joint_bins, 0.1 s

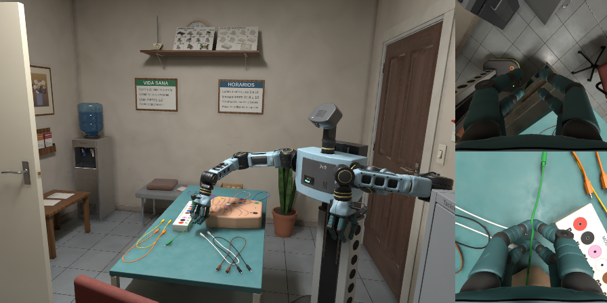R joints 74 60 -83 86 79 -60 98, 595 -328 70, 37 12 -92, 32 -95 0, 0, tips 18 -2 131, 19 7 133, -19 4 132, -19 -5 132. L joints 132 78 -118 126 -80 100 47, 369 320 211, 0 10 -99, 100 0 0, 23, tips 19 19 131, 19 -20 131, -19 -20 131, -19 19 131. Torso joints 684. Base. Camera 1261 870 693, -56 -80 -19, -82 57 2

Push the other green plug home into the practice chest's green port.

128 128 128 128 128 128 128 0 128 114 132 128 147 136 128 147 136 128 109 135 128 128 128 128 128 128 128 52 128 128 128 128 128 128 128 128 128 128 128 128 128 128 128 128
